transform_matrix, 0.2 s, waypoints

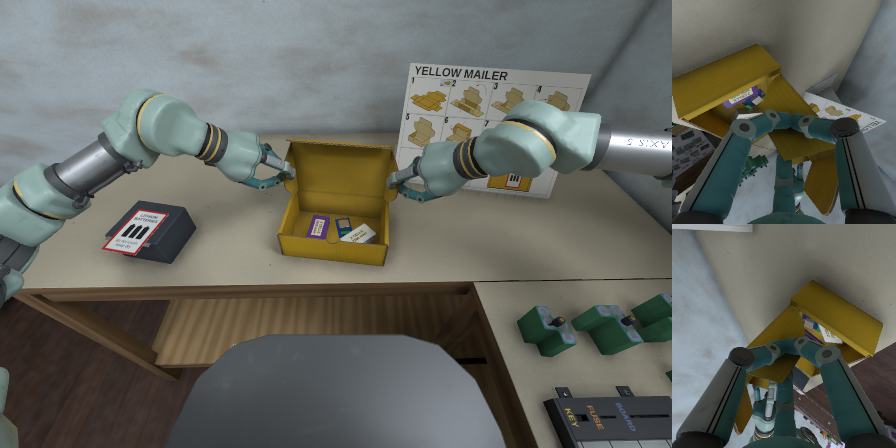R 534 -126 157, 50 49 -72, -86 38 -34, 0, tips 0 -5 146, 7 3 146, -9 8 147. L 562 105 155, 38 -61 -69, 92 27 27, 6, tips 0 15 143, 7 6 142, -8 -4 146. Base. Head 0 48. Camera 104 0 517, 67 0 -75, 0 -100 0
right matrix: -0.109 -0.858 0.503 0.534 -0.785 0.385 0.485 -0.126 -0.609 -0.342 -0.716 0.157; gripper: 0.000; thumb: 0.000 -0.005 0.146; index: 0.007 0.003 0.146; middle: -0.009 0.008 0.147
left matrix: -0.022 0.925 0.381 0.562 0.745 0.269 -0.611 0.105 -0.667 0.270 -0.695 0.155; gripper: 0.006; thumb: 0.000 0.015 0.143; index: 0.007 0.006 0.142; middle: -0.008 -0.004 0.146
base: 0.000 0.000 0.000
head: 0.001 0.839

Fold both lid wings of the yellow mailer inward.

right matrix: -0.295 -0.784 0.547 0.529 -0.648 0.584 0.488 -0.110 -0.702 -0.211 -0.680 0.149; gripper: 0.007; thumb: 0.000 0.010 0.137; index: -0.011 -0.007 0.133; middle: 0.009 -0.006 0.134
left matrix: -0.133 0.908 0.397 0.549 0.689 0.373 -0.621 0.098 -0.712 0.191 -0.676 0.140; gripper: 0.005; thumb: 0.000 0.008 0.140; index: -0.009 0.005 0.134; middle: 0.009 0.006 0.134
head: -0.001 0.838
